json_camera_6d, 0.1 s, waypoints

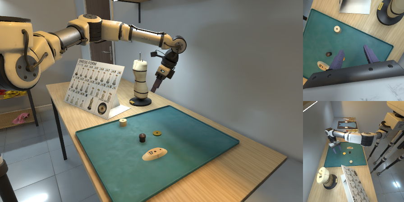R 20 -65 843, -42 78 46, 30 -36 88, 60. Base. Camera 447, 2 -93 -37
{"arm": {"position": [0.020, -0.065, 0.843], "rotation": [-0.857, -0.508, 0.084, 0.301, -0.363, 0.882], "gripper": 0.060}, "base": [0.000, 0.000, 0.000]}

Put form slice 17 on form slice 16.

{"arm": {"position": [0.022, 0.010, 0.780], "rotation": [-0.953, -0.287, -0.092, 0.022, -0.370, 0.929], "gripper": 0.060}, "base": [0.000, 0.000, -0.001]}
